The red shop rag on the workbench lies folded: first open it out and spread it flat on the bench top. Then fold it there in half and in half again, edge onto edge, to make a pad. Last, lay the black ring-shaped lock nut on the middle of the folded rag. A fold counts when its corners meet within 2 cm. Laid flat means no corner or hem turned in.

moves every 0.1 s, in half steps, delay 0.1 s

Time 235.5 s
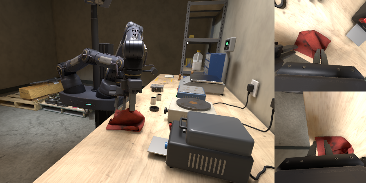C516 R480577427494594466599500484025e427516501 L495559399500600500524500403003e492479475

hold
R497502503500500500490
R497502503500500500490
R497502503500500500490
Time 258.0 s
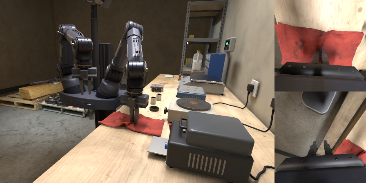C516 R436557439500600500598500522024e393480502 L498579409500600499595499468007e492478476

hold
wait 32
L497484503
L497464503
L500440503
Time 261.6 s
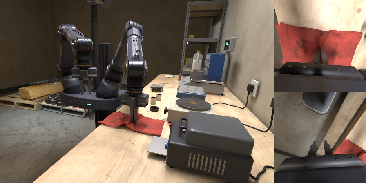C516 R436557439500600500598500522024e393480502 L498575409500600499595500468003e491477477

L501428501
L504418498
L507416498
L513416498
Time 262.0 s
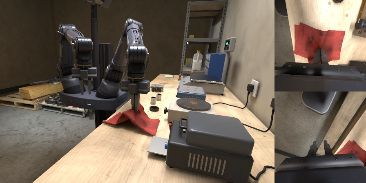C516 R436557439500600500598500522024e393480502 L499559408500600499595500468003e490474482

L520422494
L535436486
L549452480
L559464478
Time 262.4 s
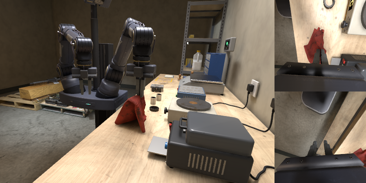C516 R436557439500600500598500522024e393480502 L506545405500600499595500468003e491474482

L560470479
L549476483
L536482487
L518488495
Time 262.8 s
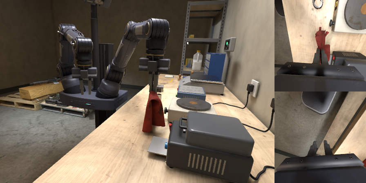C516 R437557439500600500598500522024e393480502 L516540401500600500595500468003e493478477

L506494500
hold
hold
hold
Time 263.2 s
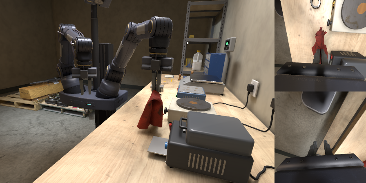C516 R436557439500600500598500522024e393480502 L518539400500600500595500468003e493479475

hold
hold
hold
hold
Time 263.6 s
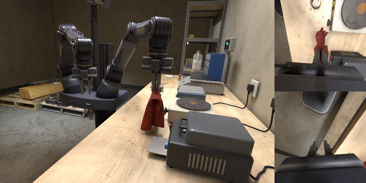C516 R436557439500600500598500522024e393480502 L518539400500600499595500468003e493479475

hold
hold
hold
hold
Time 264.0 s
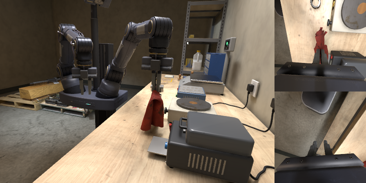C516 R436557439500600500598500522024e393480502 L518539400500600499595500468003e493479475

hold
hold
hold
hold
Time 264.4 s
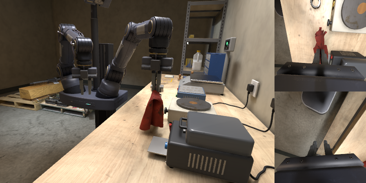C516 R436557439500600500598500522024e393480502 L518539400500600499595500468003e493479475

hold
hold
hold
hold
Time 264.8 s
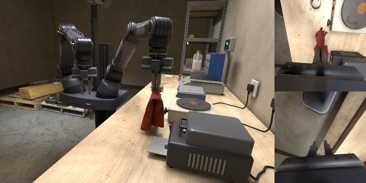C516 R436557439500600500598500522024e393480502 L518539400500600499595500468003e493479475

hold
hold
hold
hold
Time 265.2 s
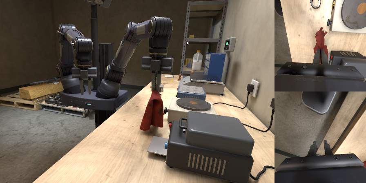C516 R436557439500600500598500522024e393480502 L518539400500600499595500468003e493479475

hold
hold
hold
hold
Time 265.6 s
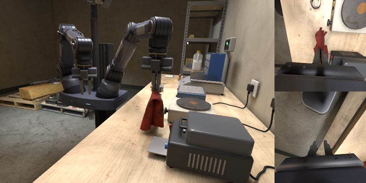C516 R436557439500600500598500522024e393480502 L518539400500600499595500468003e493479475

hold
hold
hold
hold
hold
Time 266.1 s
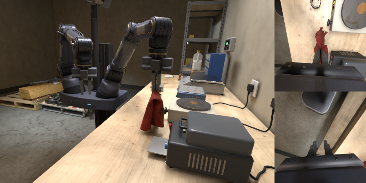C516 R436557439500600500598500522024e393480502 L518539400500600499595500468003e493479475

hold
L497494503496500502500
L496490504487500505500
L496486507479500508500
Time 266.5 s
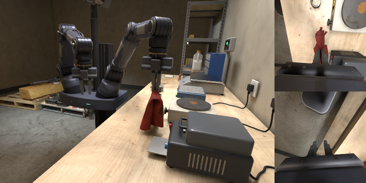C516 R436557439500600500598500522024e393480502 L518539400499600496595500468003e494478478

L495484509472500510500
L495482509469500510500
L493480507468500511500
L493480507468500511500
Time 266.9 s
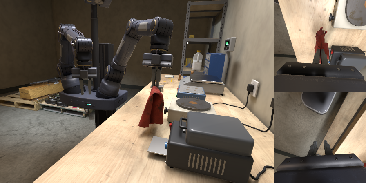C516 R436557439500600500598500522024e393480502 L517536401491596474595500468003e494472490

L493482507471500508500
L495486506478500507500
L497490506485500505500
L497494503492500503500
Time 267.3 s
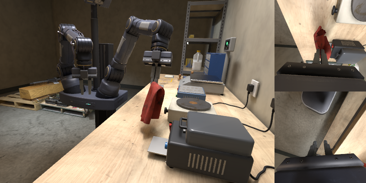C516 R436557439500600500598500522024e393480502 L516533402486590458595499468003e493468498

hold
hold
hold
hold
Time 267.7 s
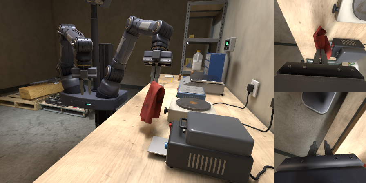C516 R436557439500600500598500522024e393480502 L516533402486589457595500468003e493468499

hold
hold
hold
hold
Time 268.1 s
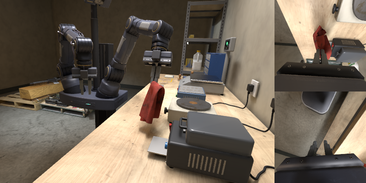C516 R436557439500600500598500522024e393480502 L516533402486589457595500468003e493468499

hold
hold
hold
hold
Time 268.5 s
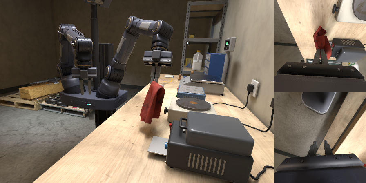C516 R436557439500600500598500522024e393480502 L516533402486589457595500468003e493468499

hold
hold
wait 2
L496498504
L485500510504500498500
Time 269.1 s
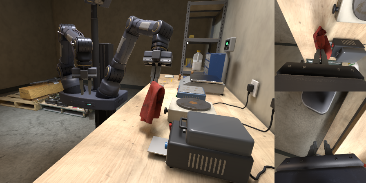C516 R436557439500600500598500522024e393480502 L516533402486589457595500468003e493468499

L468502517508500497500
L450502525514500497500
L439502531518500495500
L433504534520500494500
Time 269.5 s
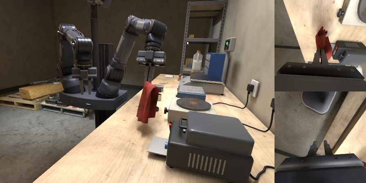C516 R436557439500600500598500522024e393480502 L506534407488593466595500468003e491466501

L433506534520500494500
L436504534520500494500
L433504534520502494500
L433506534520502494500
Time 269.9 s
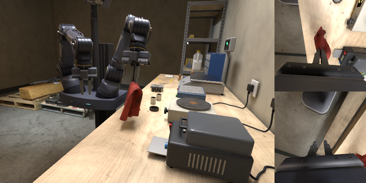C516 R436557439500600500598500522024e393480502 L492536414493598480595500468003e489465502

L436506534520500494500
L435504532520500494500
L438504532518500492500
L447504527517500494500
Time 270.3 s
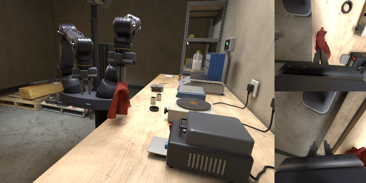C516 R436557439500600500598500522024e393480502 L479537420499600494595500468003e488465500

L463502520511500497500
L479500511506500500500
hold
hold
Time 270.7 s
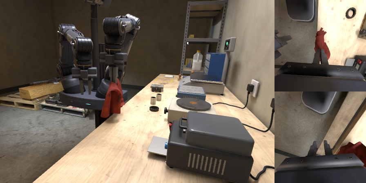C516 R436557439500600500598500522024e393480502 L473538423500600500595500468003e488466499

hold
hold
hold
hold
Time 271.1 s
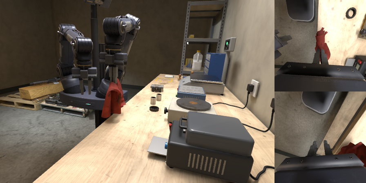C516 R436557439500600500598500522024e393480502 L473538422500600500595500468003e488466499

hold
hold
hold
hold
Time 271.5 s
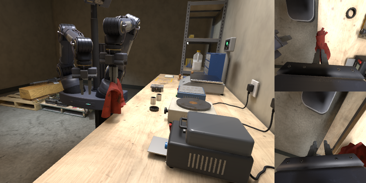C516 R436557439500600500598500522024e393480502 L473538422500600500595500468003e488466499

hold
hold
hold
hold
hold
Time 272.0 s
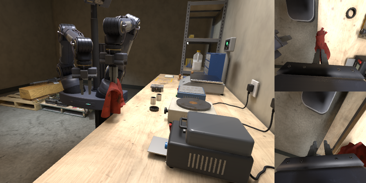C516 R436557439500600500598500522024e393480502 L473538422500600500595500468003e488466499

hold
hold
L504514501
L513530498
L532538492
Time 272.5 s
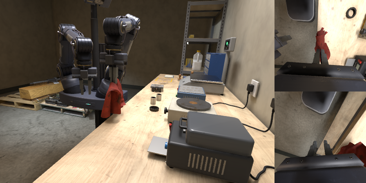C516 R436557439500600500598500522024e393480502 L474540422500600500595500468003e488466498

L549540488
L559544484
L562550484
L562556484
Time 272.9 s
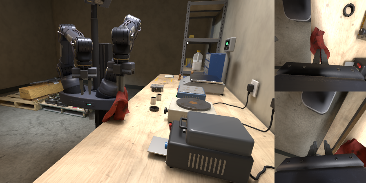C516 R436557439500600500598500522024e393480502 L484548419500600500595500468003e489467494

L562562484
L560562482e523528464
L560564482
L559562484
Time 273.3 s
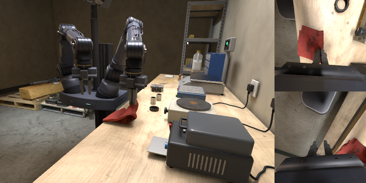C516 R436557439500600500598500522024e393480502 L499563414500600500595501468003e494474485

L557558485
L550548487
L543534488
L536514490
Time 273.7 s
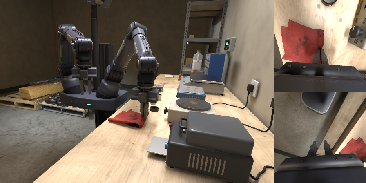C516 R437557439500600500598500522024e393480502 L511575411500600500595501468003e498480478

L531504493
L517498497
hold
hold
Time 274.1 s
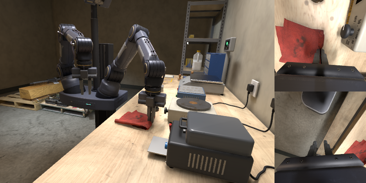C516 R436557439500600500598500522024e393480502 L516577409500600500595500468003e499482477

hold
hold
L497498503500500500526
hold
hold
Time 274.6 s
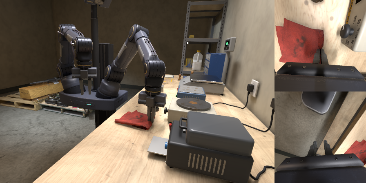C516 R436557439500600500598500522024e393480502 L516577409500600500595500468012e499482477

hold
hold
hold
L500494503
L500476503
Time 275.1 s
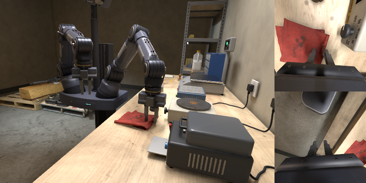C516 R436557439500600500598500522024e393480502 L516577409500600500595500468029e499482477

R502498504 L499458501499502499500
R514500505494494497500 L491452497499512499500
R529502507491486495500 L487456493500524500500
R540502510488484492500 L484472491500532500500
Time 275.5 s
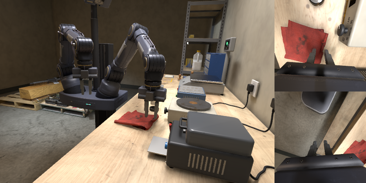C516 R438557439501600499597499523024e393480503 L516570409500600500593500464029e498480479

R546502510486482492500 L481482488500536500500
R547500511486482492500 L480486489500538500500
R546502510486482492500 L481488488500538500500
R546502510487480491500 L483488489500538500500
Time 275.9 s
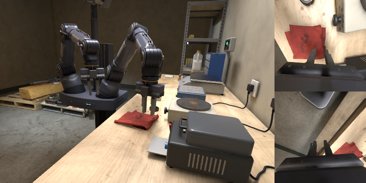C516 R449558441508599489593497537024e395478506 L512565406500600500579500438029e498480478

R547502511487480491500 L480488489500538500500
R546502510487482491500 L480486489500538500500
R546504510487482493500 L481488491500538500500
R544504505488482495500 L480490492500536500500
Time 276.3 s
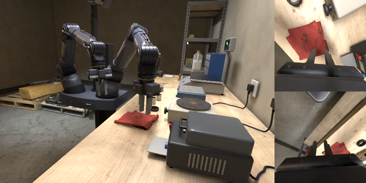C516 R459559442516597481586495551024e397478508 L508563403500600500558500419029e497481477

R544504503490484493500 L479492494500536500500
R543506501493484493500 L479494497500538500500
R541506500493484496500 L477496498500538500500
R542506498493486496500 L476496499500538500500
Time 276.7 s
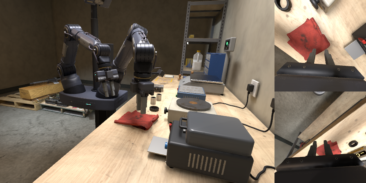C516 R467560443522595477580496560024e400480507 L504562401500600500537500407029e497481476

R541506497494486497500 L476496499499536501500
R542506496496486496500 L477498501497538500500
R541508494496486496500 L477498501499538499500
R541508494494486497500 L475498501500538500500
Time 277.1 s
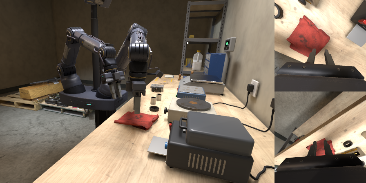C516 R478562441527593476572497569024e405486504 L499562401500600500505500400029e497481476

R541506494494486497500 L475498501500538500500
R541506497494486497500 L477498501500536500500
R539508496494486497500 L477498501500536500500
R539506496497486497500 L477498501500536500500
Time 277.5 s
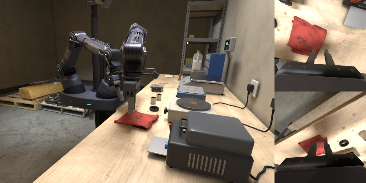C516 R487564440531592476564499577024e410492501 L494562400500600500477500403029e497481476

R537506496497488497500 L479498499500534500500
R527504498497492497500 L485498502500526500500
R518502501497494497500 L489496503500518500500
R509500503 L493496502
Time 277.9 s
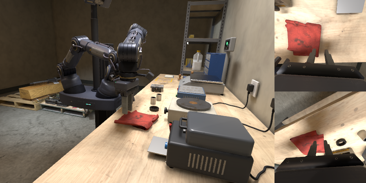C516 R494565438534591476558499581024e413496500 L490562400500600500457500410029e497482475

R503498503
hold
hold
R482496502 L505496507500494500500
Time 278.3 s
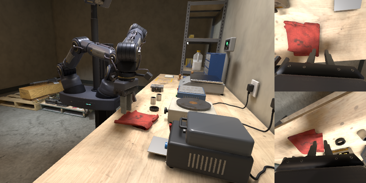C516 R495565438535591476557499582024e413497499 L490562400500600500454500411029e496482475

R463492501 L512494511500484500500
R443486502 L518494516500474500500
R432484503 L522494520500468500500
R429484500 L522494523499464499500
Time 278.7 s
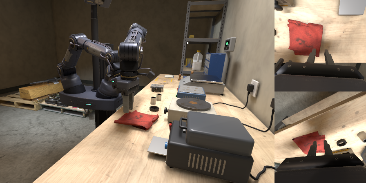C516 R487564438535591476557499582024e405489500 L493561402500600500467500406029e497480478

R433488495499498501500 L521496528499462499500e508490521
R446492488 L515498531500464500500
R457494482500500500500 L513500533500462500500
R465496479 L508502535500462500500
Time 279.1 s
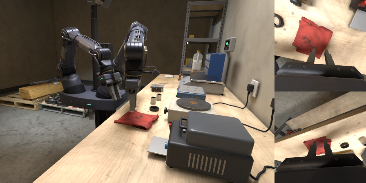C516 R474562436535591476556500583024e396484499 L497561408500600500494500400029e497477483

R468498476 L506502538500462500500
R471498476 L504502539500462500500
R474498476 L506502538500462500500
R474498476 L506502538500462500500
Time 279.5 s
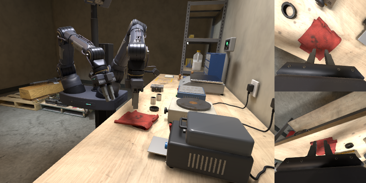C516 R468561431535591476557500582024e393485497 L498562414500600500519500402029e496474487

R472500477 L506502538500462500500
R475500477 L503504538500464500500
R479500475497498500500 L501506537500464500500
R485502475496496499500 L499508537500462500500
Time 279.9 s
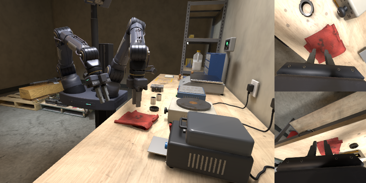C516 R462562425535591476556500583024e389486493 L500563423500600500549500413029e494470494

R488502475496494496504 L497510535500462500497
R493502475494492495500 L496512534500464500500
R496504475493492496507 L494514533500464500500
R498506476493492496500 L494514533500464500500
